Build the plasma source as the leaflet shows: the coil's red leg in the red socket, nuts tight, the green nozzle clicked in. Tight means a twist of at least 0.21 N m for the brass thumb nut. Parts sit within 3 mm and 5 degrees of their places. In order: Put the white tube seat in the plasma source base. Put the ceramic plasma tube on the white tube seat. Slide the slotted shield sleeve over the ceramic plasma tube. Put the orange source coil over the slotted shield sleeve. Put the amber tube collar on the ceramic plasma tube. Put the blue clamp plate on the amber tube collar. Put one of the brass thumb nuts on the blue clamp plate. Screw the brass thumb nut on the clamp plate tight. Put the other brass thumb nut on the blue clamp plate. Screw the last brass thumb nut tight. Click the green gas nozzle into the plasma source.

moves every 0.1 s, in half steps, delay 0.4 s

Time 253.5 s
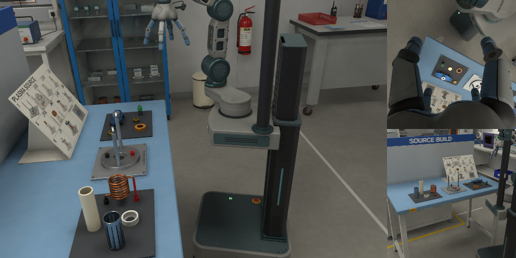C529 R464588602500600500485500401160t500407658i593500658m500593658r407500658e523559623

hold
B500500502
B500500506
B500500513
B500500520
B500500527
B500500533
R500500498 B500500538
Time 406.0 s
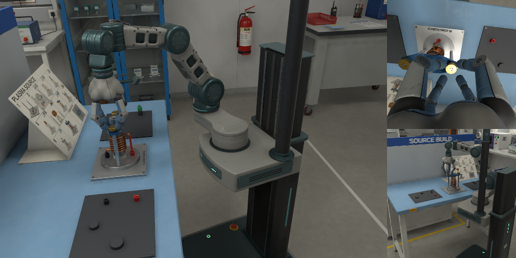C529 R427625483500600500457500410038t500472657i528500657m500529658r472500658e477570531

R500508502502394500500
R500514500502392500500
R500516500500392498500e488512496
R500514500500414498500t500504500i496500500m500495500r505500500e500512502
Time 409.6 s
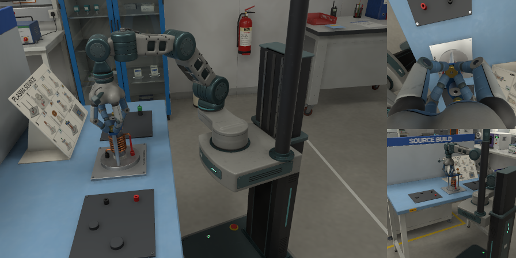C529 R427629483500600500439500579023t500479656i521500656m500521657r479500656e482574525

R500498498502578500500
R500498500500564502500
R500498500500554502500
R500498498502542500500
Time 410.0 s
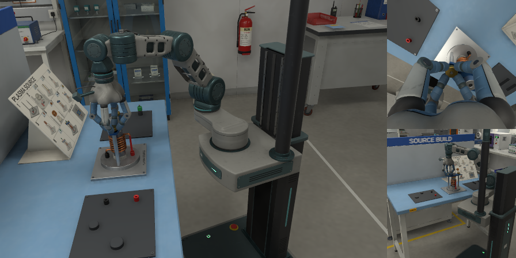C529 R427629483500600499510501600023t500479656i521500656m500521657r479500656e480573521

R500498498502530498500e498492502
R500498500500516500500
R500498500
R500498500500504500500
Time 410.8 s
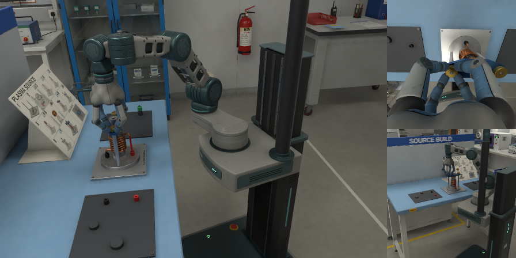C529 R427629483500600500559500581023t500479656i521500656m500521657r479500656e478573519

Rt500498500i502500500m500502500r498500500
Rt500496500i504500500m500504500r496500500
hold
hold
Rm500503500r498500500
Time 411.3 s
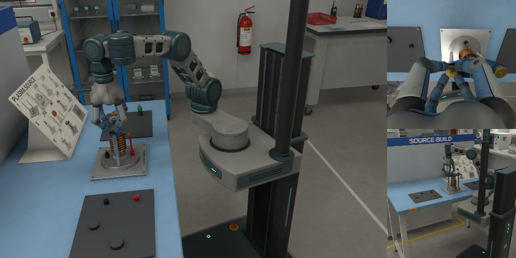C529 R427629483500600500559500581025t500478656i522500656m500522657r478500657e478573519

Rt500498501i502500501r497500500
R500490500i502500501
R498472500t500498501i502500501r498500501
R498462502t500500501i499500500m500498500r501500500
R500468506t500503499i494500498m500493498r507500498
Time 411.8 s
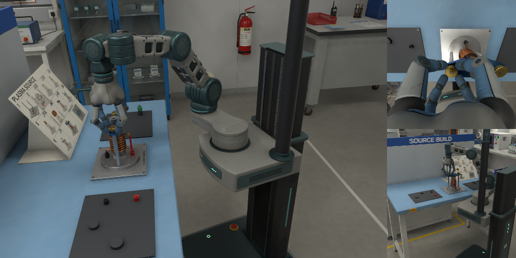C529 R427629483500600500560500580033t500475656i525500656m500526657r474500657e478573519

R502476510t500501500i499500500m500499500r501500500
R500480512t500504498i495500498m500495498r505500498
R500480512t500499500i503500501m500503501r498500501
R500480512t500499501
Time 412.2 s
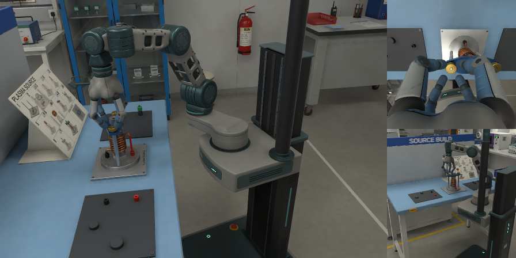C529 R427623483500600500560500580035t500473657i526500657m500527657r473500657e478568520

R496478512e514478516
R496478514e524480510
R500484516e534484499
R504492518e538492497
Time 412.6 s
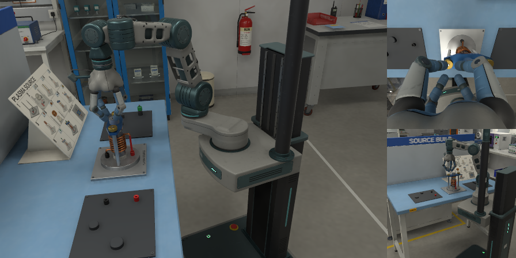C529 R427619486500600500560500580030t500475656i524500656m500524656r476500656e479563523

R500496524500500500500e532498513
R499496532e523502534
R503496534e517502538
R503492534
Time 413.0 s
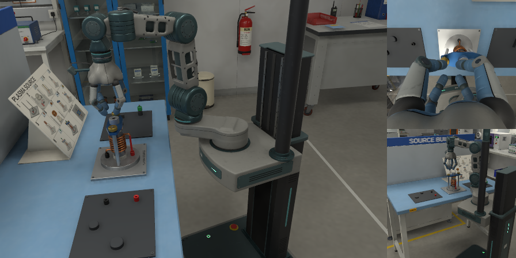C529 R427615489500600500560500580034t500474658i526500657m500526657r474500657e484559524

R501488530
R499492538
R499500568
R500508596
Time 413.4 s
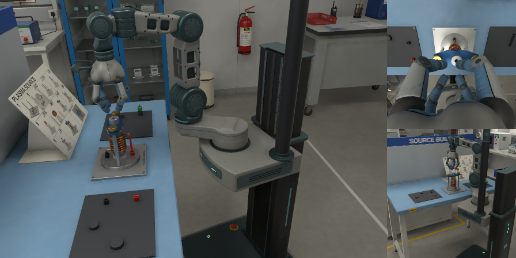C529 R427615495500600500560500580034t500474658i526500657m500526657r474500657e489559529

R500516608
R498524606
R500532604e523500536
R500538602
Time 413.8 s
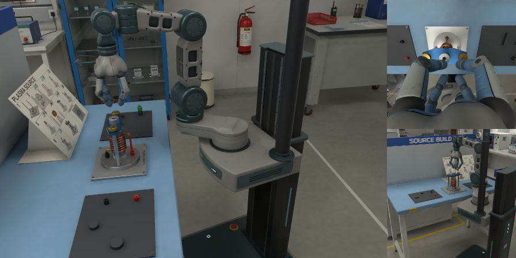C529 R427614506500600500560500580034t500474658i526500657m500526657r474500657e492559533

R502540602
R500542598
R500544598
R500544600
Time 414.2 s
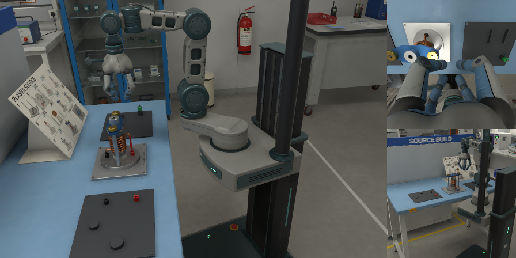C529 R427619528500600500560500580034t500474658i526500657m500526657r474500657e498559540

R500544600
R500542598
R500542598
R500544598e483504538
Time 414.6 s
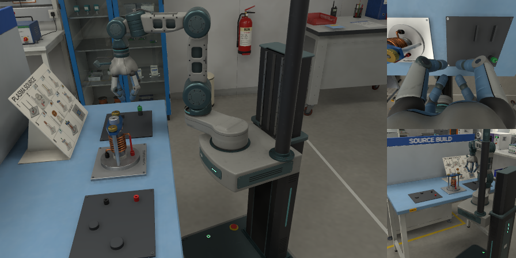C529 R427629549501600499560500580034t500474658i526500657m500526657r474500657e499559545

R500546598
R500546596
R500546588
R499546576
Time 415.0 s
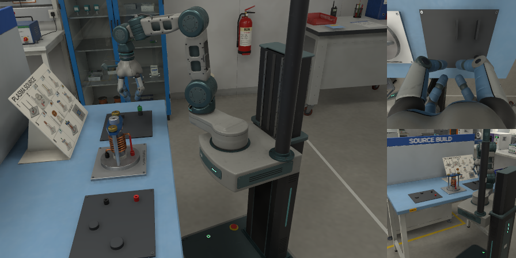C529 R427638570501600499560500580034t500474658i526500657m500526657r474500657e496559550

R499540552
R498528528
R498514510
R500504502
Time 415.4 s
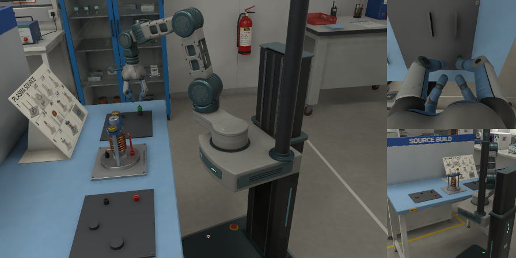C529 R428648590501600499560500580034t500474658i526500657m500526657r474500657e490561559

hold
hold
hold
R500512498
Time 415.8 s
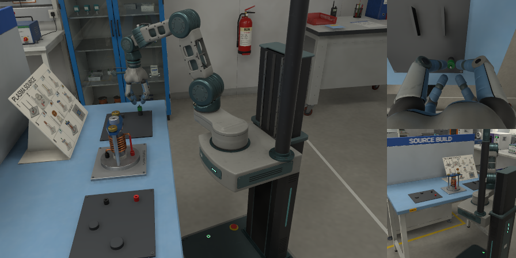C529 R428653596500600500560500580034t500474658i526500657m500526657r474500657e487563563

R500524496
R500530496
R500530498
R500526500
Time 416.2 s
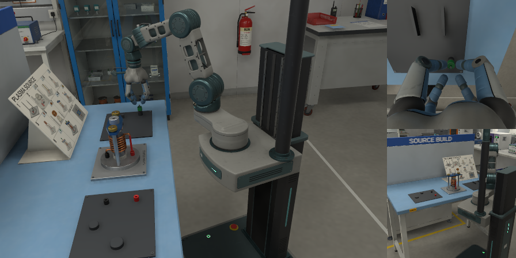C529 R428653595500600500560500580034t500474658i526500657m500526657r474500657e487563563

R500522500
R500514500
hold
hold
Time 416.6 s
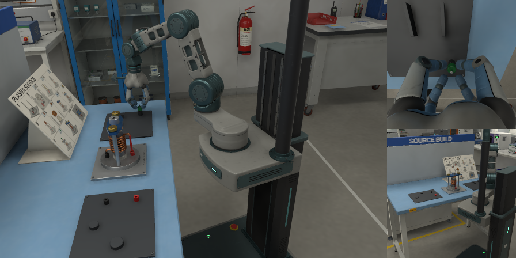C529 R428659595500600500560500580034t500474658i526500657m500526657r474500657e485563564

Rt500506500i495500501m500495501r505500501
Rt500511500i489500501m500489501r510500501
Rt500502499i498500499m500497499r502500499
Rt500509496i486500494m500486494r514500494
Rt500503499i496500498m500495498r504500498
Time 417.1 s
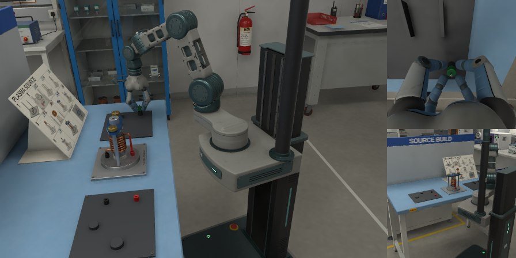C529 R428662595500600500560500580034t500474658i526500657m500526657r474500657e484564565

Rt500510497i486500495m500486495r513500495
Rt500516493i477500488m500476488r523500488
Rt500521488i470500481m500469480r530500481
Rt500519489i472500483m500472482r528500483
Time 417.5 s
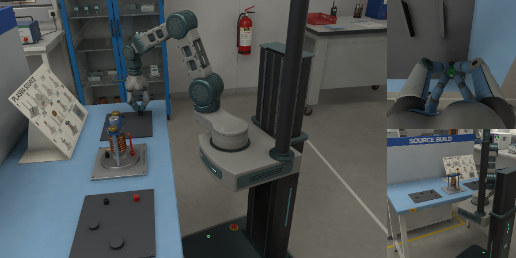C529 R428662595500600500560500580019t500481656i519500656m500519656r481500656e484564565

Rt500517490i475500485m500474484r525500485
Rt500516491i476500486m500476485r524500486
Rt500515492i477500487m500476486r523500487
Rm500477486
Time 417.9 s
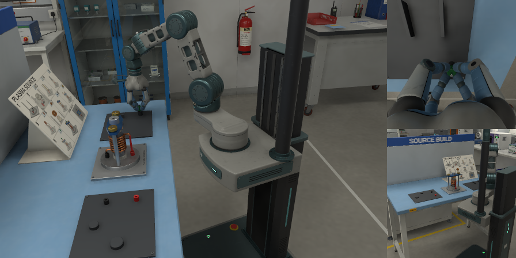C529 R428662595500600500560500580015t500483657i517500657m500517657r483500656e484564565

Rr522500487
R500488500i478500487
R500470500
R500444494
R500420484
R499412462e534486475
R499420436
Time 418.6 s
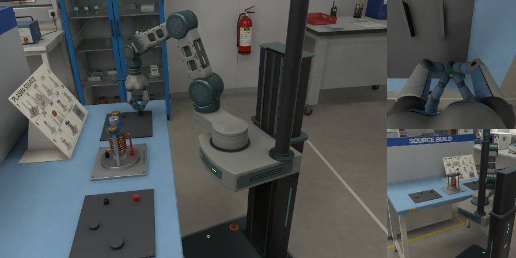C529 R428660595500600500560500580015t500483657i517500657m500517657r483500656e484564564

R499430418
R498438406
R498442404
R498442404
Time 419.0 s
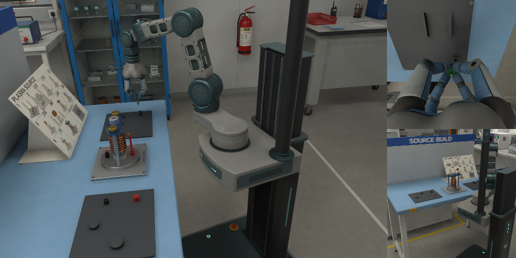C529 R427644590500600500560500580015t500483657i517500657m500517657r483500656e490561560

R498440404
R498440404
R498442404e506500480
R496442406
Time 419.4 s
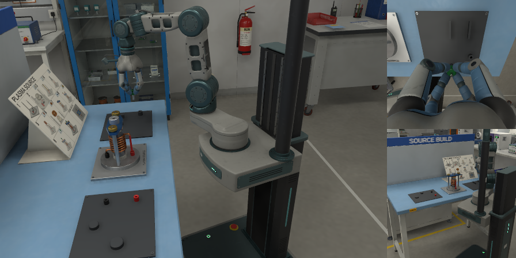C529 R427631571500600500560500580015t500483657i517500657m500517657r483500656e496559552

R496444404
R498450400
R498456398
R498464396500500500500
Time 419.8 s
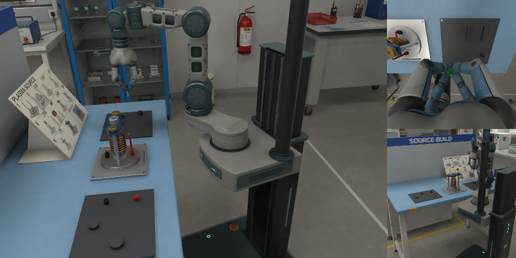C529 R427618551500600500560500580015t500483657i517500657m500517657r483500656e498559546

R496474390
R496486388
R498498392t500514493i478500488m500477487r521500488e471500470
R498508398
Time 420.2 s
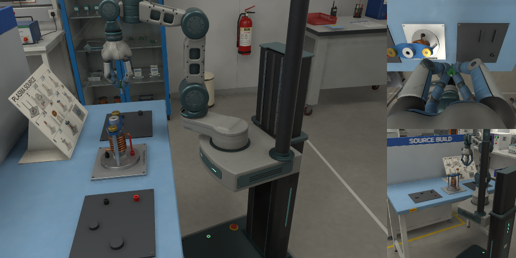C529 R426608530500600500560500580015t500483657i517500657m500517657r483500656e496559540

R499518418
R499526446
R500522474m500478487
R500510494i479501488
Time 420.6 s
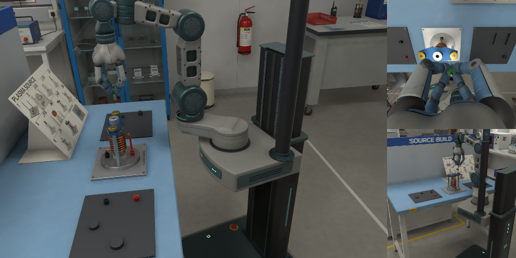C529 R425606507500600501560500580015t500483657i517500657m500517657r483500657e491559533

hold
hold
hold
R500518502
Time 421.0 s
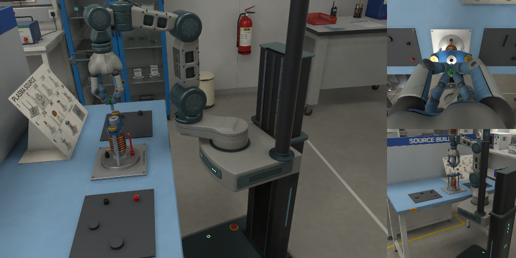C529 R425610497500600500560500580015t500483657i517500657m500517657r483500657e488559529

R500534502
R500534504
R500526502
R500520502
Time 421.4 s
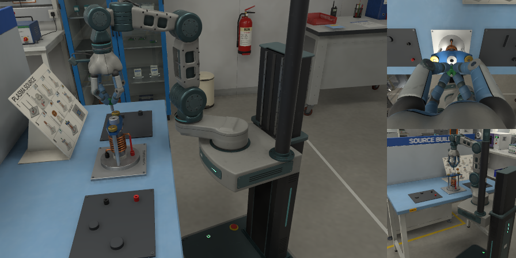C529 R425611497500600500560500580015t500483657i517500657m500517657r483500657e488559529

R500518500
R500520500
R502522500
R502522500
